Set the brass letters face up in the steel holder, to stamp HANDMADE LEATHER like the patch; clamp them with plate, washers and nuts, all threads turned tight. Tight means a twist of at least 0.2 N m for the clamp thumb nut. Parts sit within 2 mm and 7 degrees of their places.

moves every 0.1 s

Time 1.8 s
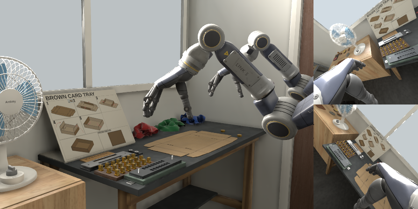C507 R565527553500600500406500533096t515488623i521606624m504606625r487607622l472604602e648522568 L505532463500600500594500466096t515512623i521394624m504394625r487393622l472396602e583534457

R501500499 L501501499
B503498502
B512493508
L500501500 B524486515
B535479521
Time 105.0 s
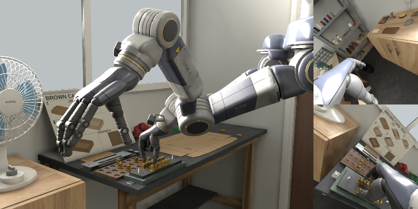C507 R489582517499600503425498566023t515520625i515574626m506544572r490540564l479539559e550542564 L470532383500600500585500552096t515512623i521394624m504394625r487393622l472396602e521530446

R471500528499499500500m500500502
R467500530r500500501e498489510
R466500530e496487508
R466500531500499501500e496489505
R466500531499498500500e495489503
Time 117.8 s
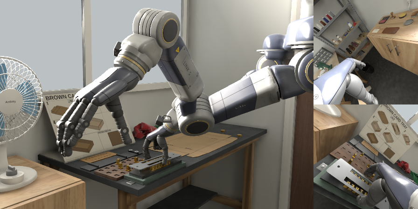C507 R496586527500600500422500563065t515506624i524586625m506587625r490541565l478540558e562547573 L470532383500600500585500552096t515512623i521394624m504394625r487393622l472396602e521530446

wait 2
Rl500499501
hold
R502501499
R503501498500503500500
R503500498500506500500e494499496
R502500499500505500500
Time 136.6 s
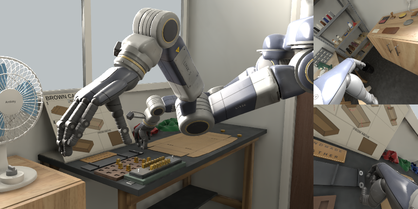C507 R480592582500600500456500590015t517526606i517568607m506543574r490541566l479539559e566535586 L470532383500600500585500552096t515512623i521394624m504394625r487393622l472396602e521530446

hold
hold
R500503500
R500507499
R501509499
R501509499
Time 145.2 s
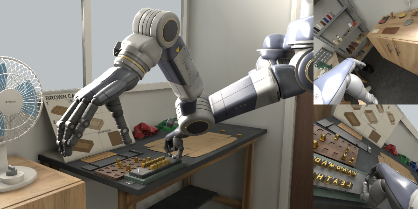C507 R513591546500600500441500581005t518532607i518559608m506545564r490542558l478541552e577544587 L470532383500600500585500552096t515512623i521394624m504394625r487393622l472396602e521529446

Rt500499500i500501500
Rt500497500i500502500
Rt500495501i500504500
Rt500493500i499509500m500499503r500500502l500500502
Rt499496500m500500506r500500503l500500503
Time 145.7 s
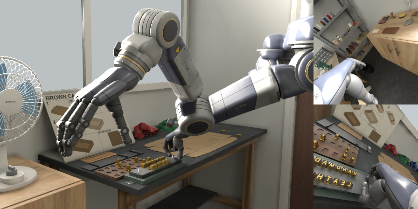C507 R513591546500600500441500581014t518526607i518566608m506544566r490542559l478541554e577544587 L470532383500600500585500552096t515512623i521394624m504394625r487393622l472396602e521529446

Rt499498499m500499507r500498506l500499503
Rm500500506l500500503
R501497500
R501494500m500500502r500500502l501500502
R500492500r500500502
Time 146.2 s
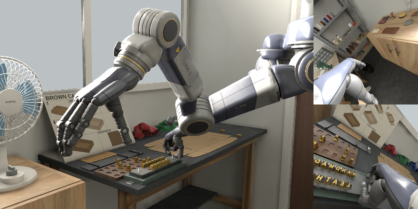C507 R513589546500600500441500581016t517525606i517569608m506544574r490540565l478540558e577543587 L470532383500600500585500552096t515512623i521394624m504394625r487393622l472396602e521529446

R500489500m500500501
R501483499l500499501
R500479500t500498500i500502500
R495481506500498500500
R489485513500496500500l501500501e499487509
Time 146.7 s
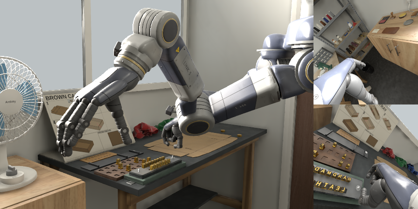C507 R511580548500600500439500579019t517523606i517570608m506544574r490540566l478539559e575541588 L470532383500600500585500552096t515512623i521394624m504394625r487393622l472396602e521529446

R479492523500496500500e501485511
R470497532500495500500e503486510
R466500536500495500500e503487509
R465500538500495501500e501487507
R464500539500495501500e498488506
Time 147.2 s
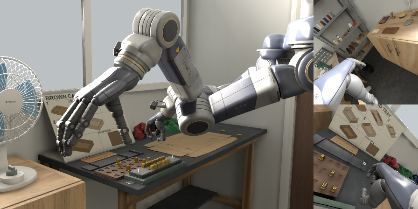C507 R493578566501600500432501573019t517523606i517571608m506544574r490540566l479539559e575533593 L470532383500600500585500552096t515512623i521394624m504394625r487393622l472396602e521529446

R465502538500495501500e495490503
R467510535500495501500e493494500
R469518533500495501500
R473525528500494501500
R478527523501494501500
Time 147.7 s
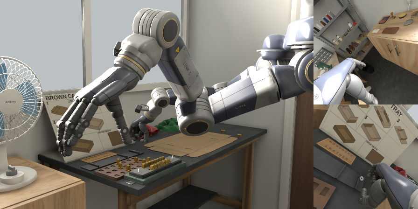C507 R476586584501600499425501566019t517523606i517571608m506544574r490540566l479539559e571531592 L470532383500600500585500552096t515512623i521394624m504394625r487393622l472396602e521530446

R483520519501496501500
R487512514500496501500
R493508507
R498506501
hold
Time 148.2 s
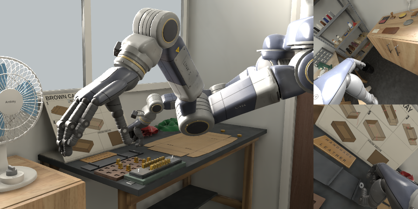C507 R470592588500600500422500563019t517523606i517571608m506544574r490540566l479539559e568532590 L470532383500600500585500552096t515512623i521394624m504394625r487393622l472396602e521530446

hold
R502501500
hold
R501501500
R502504499501500501500
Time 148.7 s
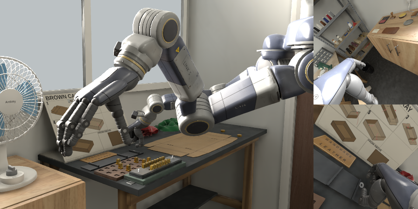C507 R471592589499600500422500563019t517523606i517571608m506544574r490540566l479539559e569532590 L470532383500600500585500552096t515512623i521394624m504394625r487393622l472396602e521530446

R503508498502500502500e502501500
R503510497502500502500
R503510497502500502500
R502509498
R501507499
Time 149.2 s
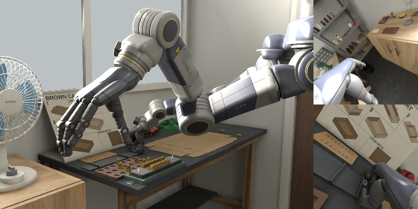C507 R472597588497600503422496563019t517523606i517571608m506544574r490540566l479539559e570535589 L470532383500600500585500552096t515512623i521394624m504394625r487393622l472396602e521529446

R501506500
R501504500
R501503500
hold
Rt500504501i500496500
Rt500502500i500497499m500500499
